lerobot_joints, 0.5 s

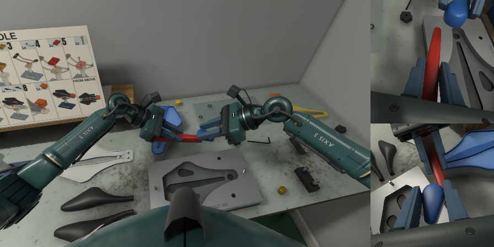R joints 39 43 -49 106 -90 55 -40, 456 -56 1013, 15 81 -57, 98 -18 -1, 31. L joints 39 26 -44 84 -88 70 -64, 480 20 966, -6 -82 -57, -100 7 0, 20. Torso joints 493. Base. Head 0 47. Camera 109 -1 1420, 68 0 -73, 0 -100 0
{"right_j1.pos": 38.8, "right_j2.pos": 42.7, "right_j3.pos": -48.5, "right_j4.pos": 105.9, "right_j5.pos": -90.3, "right_j6.pos": 54.8, "right_j7.pos": -40.5, "right_grip.pos": 28, "left_j1.pos": 39.0, "left_j2.pos": 26.3, "left_j3.pos": -44.0, "left_j4.pos": 84.2, "left_j5.pos": -87.9, "left_j6.pos": 69.9, "left_j7.pos": -64.3, "left_grip.pos": 18, "t1.pos": 492.6, "forward.pos": 0.0, "left.pos": 0.0, "turn_left.pos": 0.0, "pan.pos": -0.1, "tilt.pos": 47.0}

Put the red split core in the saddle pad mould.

{"right_j1.pos": 38.8, "right_j2.pos": 42.7, "right_j3.pos": -48.6, "right_j4.pos": 106.1, "right_j5.pos": -90.4, "right_j6.pos": 54.7, "right_j7.pos": -40.3, "right_grip.pos": 0, "left_j1.pos": 39.0, "left_j2.pos": 26.5, "left_j3.pos": -44.0, "left_j4.pos": 84.5, "left_j5.pos": -88.0, "left_j6.pos": 69.9, "left_j7.pos": -64.1, "left_grip.pos": 0, "t1.pos": 492.7, "forward.pos": 13.6, "left.pos": -33.0, "turn_left.pos": -3.1, "pan.pos": -0.1, "tilt.pos": 47.0}
